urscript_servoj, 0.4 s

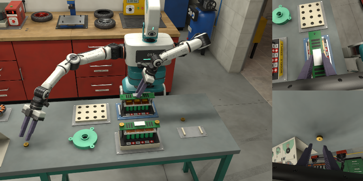R joints 99 63 -120 38 -81 42 18, 580 -773 65, 48 -40 -78, 65 76 1, 40. L joints 127 9 -111 108 125 -45 -6, 343 -109 139, 0 -39 -92, -100 0 0, 31. Torso joints 336. Base. Camera 1621 -345 1094, -80 14 -58, 14 99 4
servoj([1.7222, 1.1053, -2.0964, 0.6598, -1.4098, 0.7321, 0.3147]) # right
rq_move(175) # right
servoj([2.2102, 0.1575, -1.9410, 1.8767, 2.1871, -0.7931, -0.1103]) # left
rq_move(193) # left
set_torso([0.336])
set_base([0.000, 0.000, 0.0000])

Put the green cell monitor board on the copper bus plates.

servoj([1.7156, 1.1021, -2.1206, 0.6832, -1.4509, 0.6950, 0.3976]) # right
servoj([2.2103, 0.1584, -1.9403, 1.8767, 2.1874, -0.7934, -0.1107]) # left
rq_move(209) # left
set_base([0.000, 0.000, 0.0003])
